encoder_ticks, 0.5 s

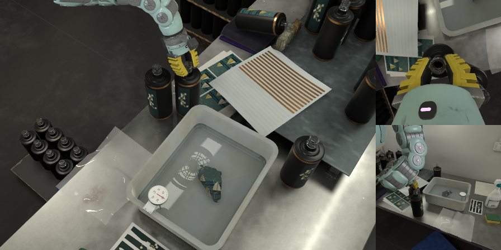R joints -110 -7 -29 35 115 25 30, 265 214 213, 31 28 -91, 66 -75 -1, 22. Torso joints 807. Camera 1008 114 1023, -55 8 -83, 13 99 0
799,1965,1715,2441,3360,2331,2389,22,807

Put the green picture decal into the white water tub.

800,1965,1715,2441,3361,2330,2389,52,808
